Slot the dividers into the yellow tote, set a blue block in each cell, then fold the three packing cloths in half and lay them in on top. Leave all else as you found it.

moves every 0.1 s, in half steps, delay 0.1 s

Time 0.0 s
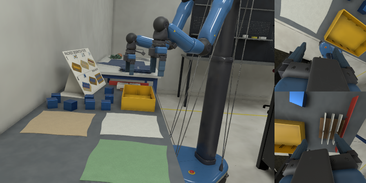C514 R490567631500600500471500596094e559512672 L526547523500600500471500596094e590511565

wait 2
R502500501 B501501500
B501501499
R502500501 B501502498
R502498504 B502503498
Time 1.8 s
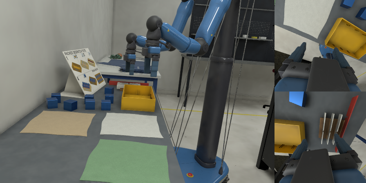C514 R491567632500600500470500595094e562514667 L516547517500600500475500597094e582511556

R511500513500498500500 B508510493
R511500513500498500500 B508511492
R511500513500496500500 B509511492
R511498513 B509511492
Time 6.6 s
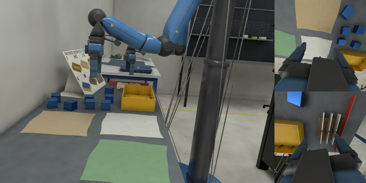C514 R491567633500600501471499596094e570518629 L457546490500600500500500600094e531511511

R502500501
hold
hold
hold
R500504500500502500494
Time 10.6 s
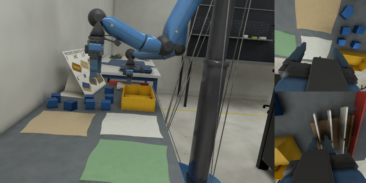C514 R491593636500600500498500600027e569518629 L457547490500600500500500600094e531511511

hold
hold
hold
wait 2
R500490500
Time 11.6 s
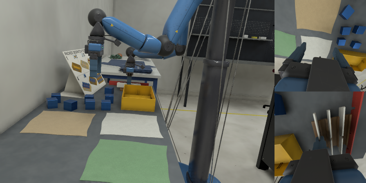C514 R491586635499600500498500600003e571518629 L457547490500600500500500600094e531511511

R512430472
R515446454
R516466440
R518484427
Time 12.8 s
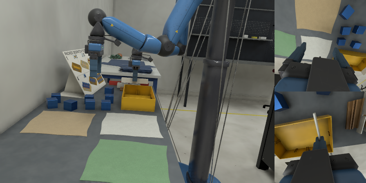C514 R501572592500600501499499600003e569518632 L457546490500600500500500600094e531511511

R518500415
R516500416
R515502417
R510506416
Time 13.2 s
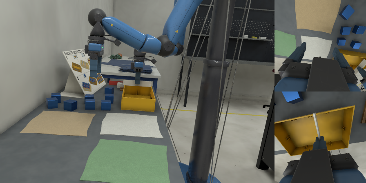C514 R506572571500600501500499600003e563518627 L457546490500600500500500600094e531511511

R505510417
R502510425
R501508437
R501506454
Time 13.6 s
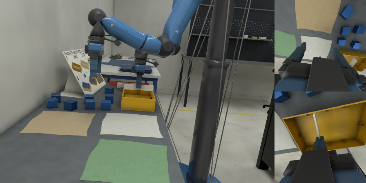C514 R506574557500600501500499600003e556517618 L457547490500600500500500600094e531511511

R500504473
R501502488
hold
hold
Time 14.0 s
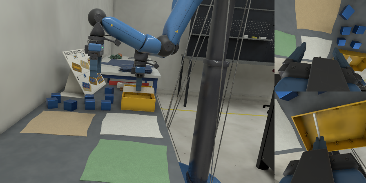C514 R506575551500600500500500600003e554517615 L457547490500600500500500600094e531511511

hold
hold
hold
R500504503
R502508504500500503500
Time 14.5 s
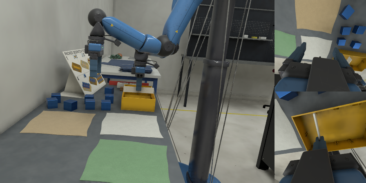C514 R506576552500600500500500600003e555517615 L457547490500600500500500600094e531511511

R502508504
R502508501500500503500
R500510500
R500512500
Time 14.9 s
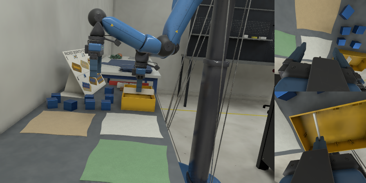C514 R507578552499600500500500600003e555517616 L457546490500600500500500600094e531511511

R500510500
R500510500
R500510500
R500510500
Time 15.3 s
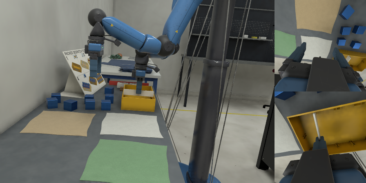C514 R507581552499600500500500600003e555517616 L457547490500600500500500600094e531511511

R500510500
R500512500
R500512500
R500510500
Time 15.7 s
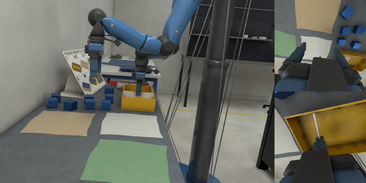C514 R507583552499600500500500600003e555517616 L457547490500600500500500600094e531511511

R500510500
R502510501
R502508501
R500506500
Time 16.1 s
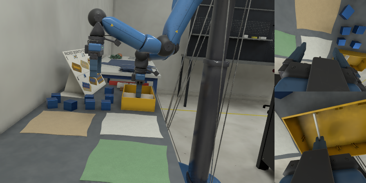C514 R507585552499600500500500600003e555517616 L457546490500600500500500600094e531511511

hold
R500500500
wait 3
R500502500
hold
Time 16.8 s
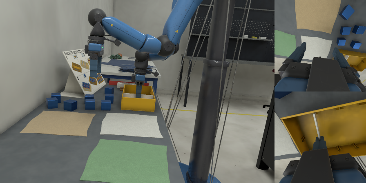C514 R507586552499600500500500600003e555517615 L457546490500600500500500600094e531511511

R500504500
R500506500
R502508501
R502510501
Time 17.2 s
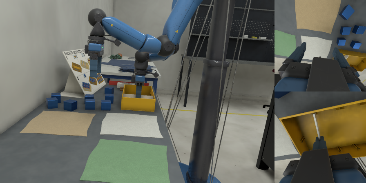C514 R507587552499600500500500600003e555517615 L457547490500600500500500600094e531511511

R502510501
R500510500
R500510500
R500508500
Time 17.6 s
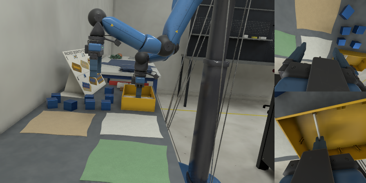C514 R507590552499600500500500600003e554517615 L457547490500600500500500600094e531511511

R500508500
R500510500
R500510500
R500510500
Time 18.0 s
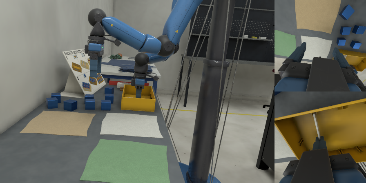C514 R507592552499600500500500600003e554516615 L457547490500600500500500600094e531511511

R500510500498500499500
R500508500
R500506500
R500506500
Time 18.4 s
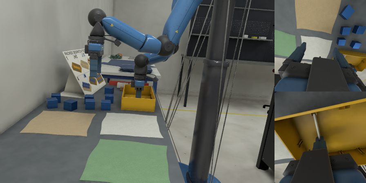C514 R507594552499600500500500600003e554516614 L457547490500600500500500600094e531511511

R503504500
R503502500
R500502500
hold
hold
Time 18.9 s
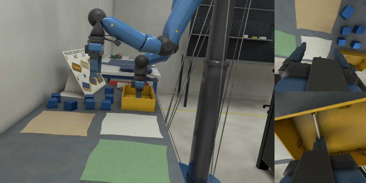C514 R507594552499600500500500600003e554516614 L457546490500600500500500600094e531511511

R500502500500500500523
hold
hold
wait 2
R500500500
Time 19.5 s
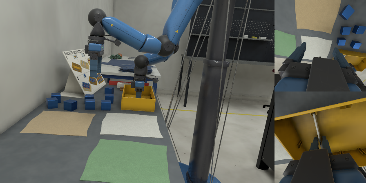C514 R507595552499600500500500600026e554516614 L457547490500600500500500600094e531511511

hold
hold
hold
R500488500
R500476500
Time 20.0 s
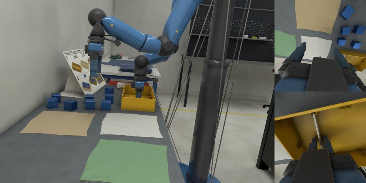C514 R507594552499600500500500600026e554516614 L457546490500600500500500600094e531511511

R502456501
R502438501
R500426507
R500428517
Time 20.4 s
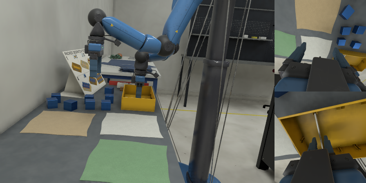C514 R507583552499600500500500600026e556517617 L457547490500600500500500600094e531511511

R496452544501500498500
R491478572
R489494588
R490498594500498500500
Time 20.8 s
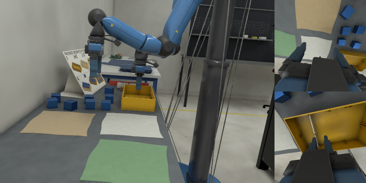C514 R505574566500600500500500600026e560518624 L457547490500600500500500600094e531511511

R489498595
R490498594
R490500594
R489500592
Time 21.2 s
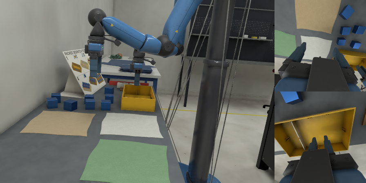C514 R503574587500600499499501600026e569518632 L457546490500600500500500600094e531511511

R489498592
R489498592
R489500595
R489500595
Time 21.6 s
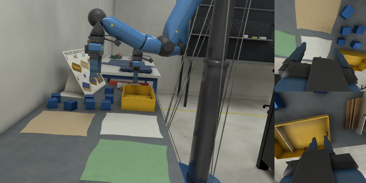C514 R501574605500600499499501600026e576518633 L457546490500600500500500600094e531511511

R487500594502498501500
R484500592
R478506590
R472512588
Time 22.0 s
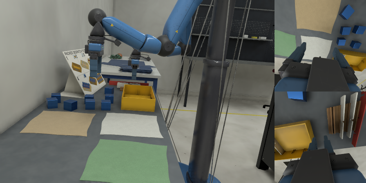C514 R498574625500600499498501600026e577517630 L457546490500600500500500600094e531511511

R468518587
R469522581
R477534557
R488546531
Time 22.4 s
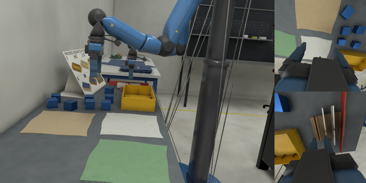C514 R492578642500600499498501600026e570518628 L457547490500600500500500600094e531511511

R496540512
R499526502
R500512500
R500504500
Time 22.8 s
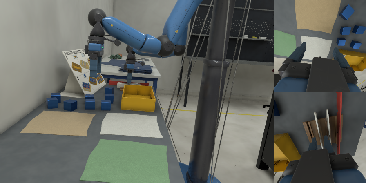C514 R491586645500600499498501600026e569518629 L457546490500600500500500600094e531511511

hold
hold
hold
R500504500
R500508500
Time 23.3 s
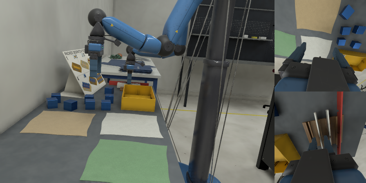C514 R491586645500600500498500600026e569518629 L457546490500600500500500600094e531511511

R499510502
R497510500
R498510499
R500512500
